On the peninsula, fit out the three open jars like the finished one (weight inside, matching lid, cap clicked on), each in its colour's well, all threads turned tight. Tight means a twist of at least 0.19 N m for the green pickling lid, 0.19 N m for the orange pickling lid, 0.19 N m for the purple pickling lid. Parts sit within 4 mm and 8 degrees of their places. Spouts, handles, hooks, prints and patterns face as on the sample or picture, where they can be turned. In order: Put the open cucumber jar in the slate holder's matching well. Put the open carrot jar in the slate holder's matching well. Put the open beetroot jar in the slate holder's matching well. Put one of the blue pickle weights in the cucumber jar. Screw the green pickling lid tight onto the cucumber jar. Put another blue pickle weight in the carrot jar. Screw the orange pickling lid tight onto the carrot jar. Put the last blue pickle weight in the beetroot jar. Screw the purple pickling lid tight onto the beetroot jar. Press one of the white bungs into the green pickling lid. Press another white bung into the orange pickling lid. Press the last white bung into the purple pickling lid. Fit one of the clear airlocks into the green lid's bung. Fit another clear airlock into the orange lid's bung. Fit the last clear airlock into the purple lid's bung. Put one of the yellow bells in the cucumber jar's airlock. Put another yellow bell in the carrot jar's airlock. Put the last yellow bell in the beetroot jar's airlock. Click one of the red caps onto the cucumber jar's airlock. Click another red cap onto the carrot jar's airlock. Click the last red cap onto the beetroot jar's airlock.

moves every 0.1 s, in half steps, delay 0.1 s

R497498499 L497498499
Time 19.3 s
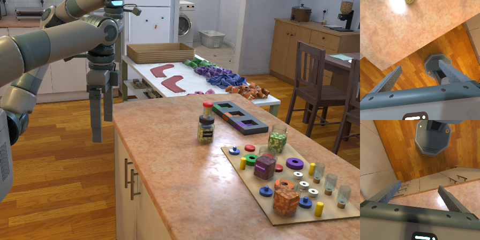C522 R452606487500600500503500600128e394556427 L443590596500600500497500400128e378558638

hold
R497500499
Re504496498 Le504496503
hold
Re506488495 Le504488507
Re506486495 L496500497e502486508
Re507482492 Le503482510
Re507480492 Le502482512
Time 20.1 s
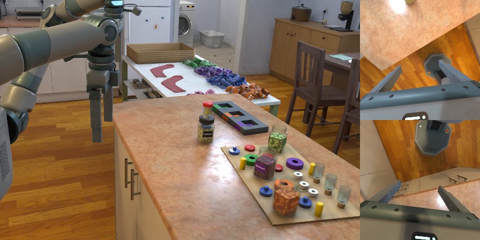C522 R452606487500600500503500600128e394554426 L443590596500600500497500400128e378557639

Re509478491 L497500499e503480514
Re509474491 Le503478514
Re509472491 Le504474516
Re511470490 Le504472516
Re511466490 Le505470518
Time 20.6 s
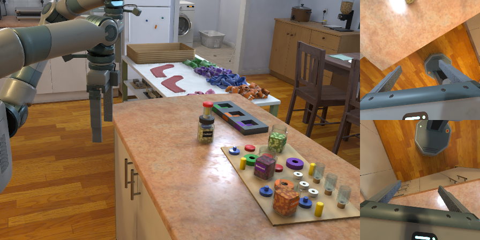C522 R452606487500600500503500600128e395549424 L443591596500600500497500400128e378553642

Re512464489 Le505468518
Re512462489 Le505466518
Re514462488 Le505464518
Re515460490 Le508464519
Re515460490 Le508464519
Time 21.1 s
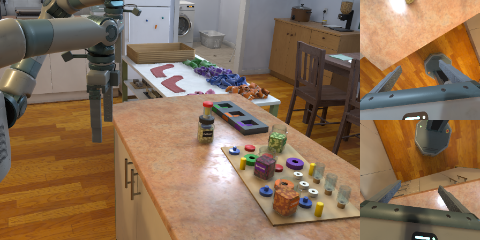C522 R452606487500600500503500600128e397542422 L443591596500600500497500400128e378546646

Re516460492 Le508464519
Re516460492 Le508462516
Re517460493 Le508462516
Re517460493 Le510462515
Re518460495 Le510462515
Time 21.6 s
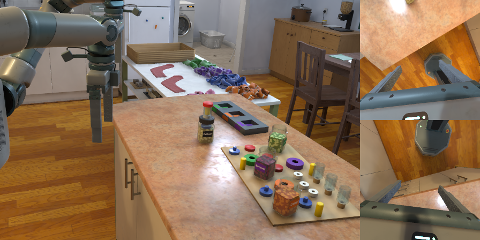C522 R452606487500600500503500600128e400533420 L443591596500600500497500400128e379538650

Re518460495 Le510462515
Re519460497 Le511462512
Re519462497 Le511462512
Re519462497 Le513462511
Re521462498 Le513462511
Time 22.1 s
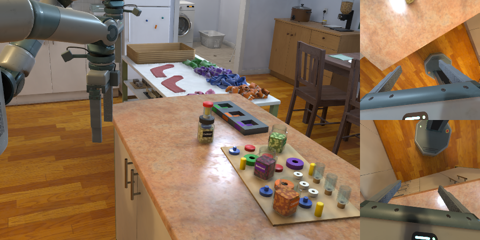C522 R452606487500600500503500600128e403525419 L443591596500600500497500400128e380531653

Re521462498 Le513462511
Re521462500 Le515462510
Re521462500 Le515462510
Re522462502 Le515462508
Re522462502 Le515462508
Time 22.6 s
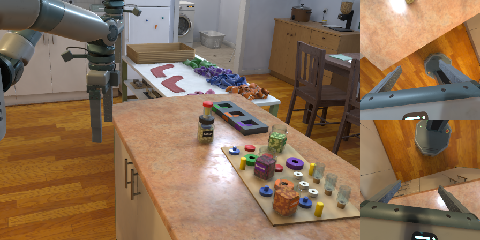C522 R452606487500600500503500600128e406517419 L443591596500600500497500400128e382523655

Re522464504 Le515462508
Re522464504 Le517462507
Re522464504 Le517462507
Re522466504 L496496497e517464507
Re521470505 Le516468505
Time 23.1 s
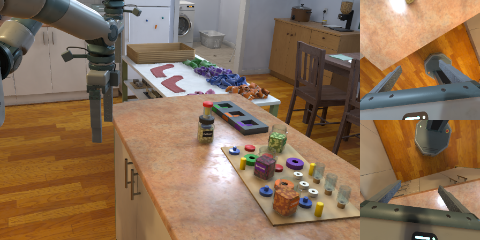C522 R452606487500600500503500600128e410509419 L443591596500600500497500400128e384515657

Re518476504 Le515474503
Re515480503 Le513478502
Re514484504 Le512480501
Re511486503 L497496499e512482501
Le509484500
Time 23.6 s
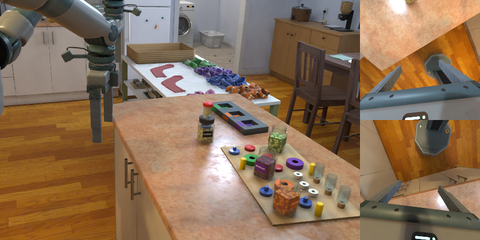C522 R452606487500600500503500600128e413503420 L443591596500600500497500400128e386509658

hold
R498496496e507494501 Le508490498
hold
hold
hold
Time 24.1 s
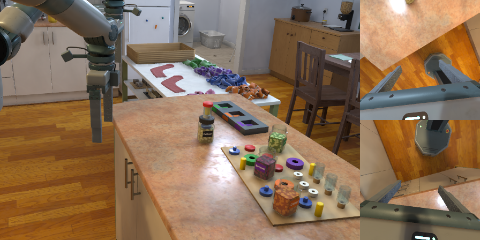C522 R452606487500600500503500600128e414501420 L443591596500600500497500400128e387507658

R497498499
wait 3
B502500505
B505500513
B510500522
B513501530
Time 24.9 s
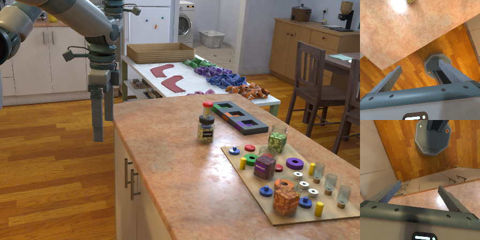C522 R453606489500600500501500600128e417501422 L442590598500600500499500400128e386507659

B517501539
B520502547
B523502554
B525502561
B528502567
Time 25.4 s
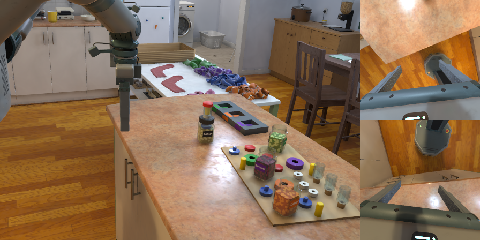C522 R466606509500600500487500599128e440501437 L439590615500600500513500401128e374507667

B531503572
L499498498 B532503576
B534503580
B535504583
B536504584
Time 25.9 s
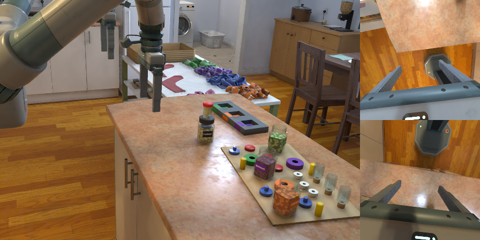C522 R481606548500600500461500592128e475501472 L427591644500600500539500408128e350507677

B535504584
B535504584
B535504584
B534503582
B533503578
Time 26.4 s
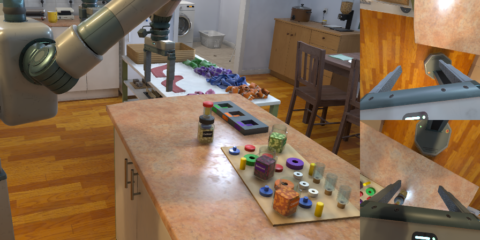C522 R484606597500600500435500576128e501501523 L403590671500600500565500424128e319507679

B531503574
B529503569
B527502564
B525502558
B521502551
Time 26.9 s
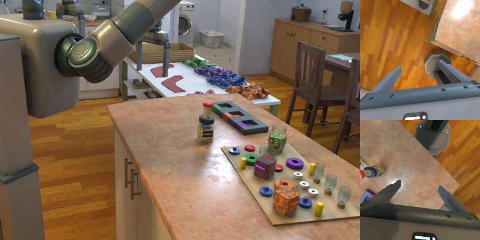C522 R474606638500600500417500556128e510501571 L377591689500600500583500444128e294507674

B518502543
B514501534
B511500526
B507500517
B504500509
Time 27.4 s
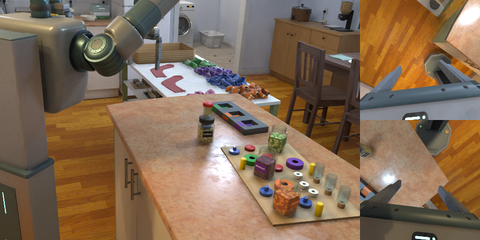C522 R464606659500600500410500543128e510501598 L360591695500600500590500457128e281507668

hold
hold
R526494482500508500500e535522484
R555492467500516500500e569542459
R589496446500526500500e606570431
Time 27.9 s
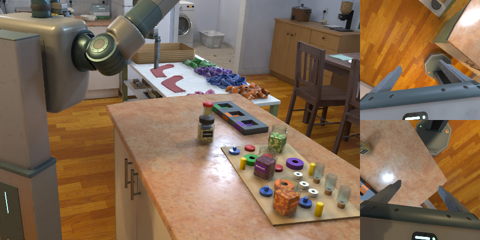C522 R463606661500600500409500542128e511501600 L359590695500600500591500459128e280507667

R612504434500536500460e615582410
R627510424500542500460e616592394
R631512422500544500460e601586386
R629514423500546500483e592590382
R628516421499546498500e575582380
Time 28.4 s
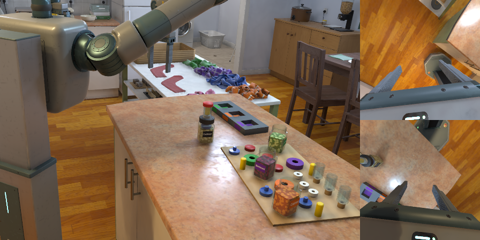C522 R485607649499600500422499562086e532516582 L359590695500600500591500459128e280507667

R628518421499546498500e566590380
R629518423499546498500e554590379
R629520423499546498500e542586383
R629520423499546498500e533586386
R629520423499544498500e524586390
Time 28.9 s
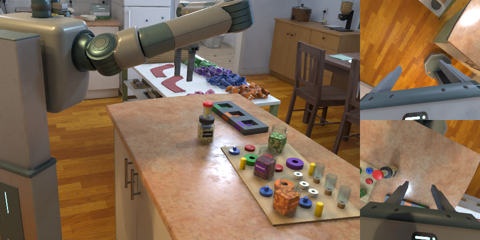C522 R511610633499600500446499584078e546535556 L359590695500600500591500459128e280507668

R628520421499544498500e515580395
R629522423499544498500
R629522423499546498500
R627522424499546498500
R627522424499546498500
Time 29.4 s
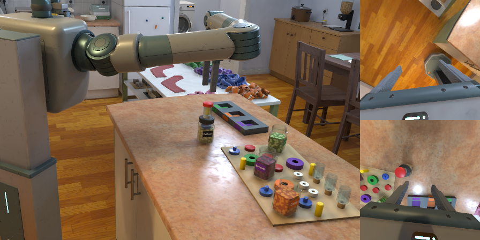C522 R537615618499600500475499597078e549551533 L359590695500600500591500459128e280507668

R628522426499546498500
R628522426499544498500
R628524426499544498500
R628524426498544496500
R628524426498546496500
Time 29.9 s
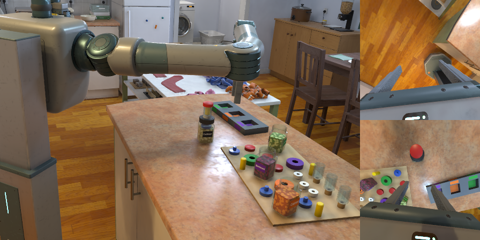C522 R563620602499600500506500600078e547562519 L359590695500600500591500459128e280507668

R628526426498546496500
R626528427501546497500
R623528429501544497500
R611530437501538497500
R592528447500530496500
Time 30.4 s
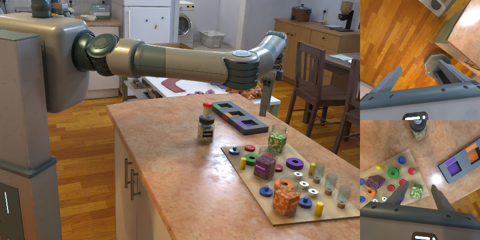C522 R589627587499600500538500593078e546567514 L359590695500600500591500459128e280507668

R559520467
hold
R510500497499502498500
hold
hold
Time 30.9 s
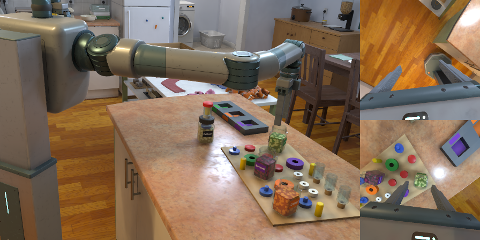C522 R601631580500600500550500587078e546567515 L359590695500600500591500459128e280507668

hold
R496524502
R497552504500502500500
R496576502
R498582501
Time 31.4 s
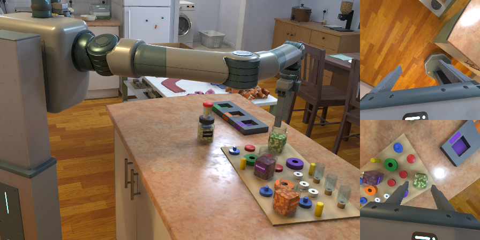C522 R601634580500600500550500587078e546567516 L359590695500600500591500459128e280507668

R497580499
R497574499
R496560497
R497544499
R497526499
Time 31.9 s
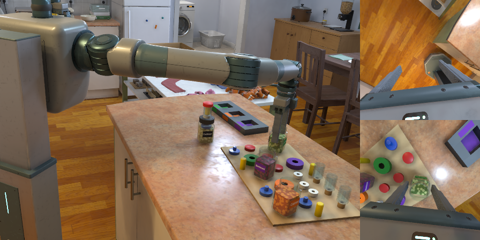C522 R602650581499600499551501586078e547568518 L359590695500600500591500459128e280507668

hold
R497502499
R497498499501500497460
R497496499501500497460
R497496499502500499460
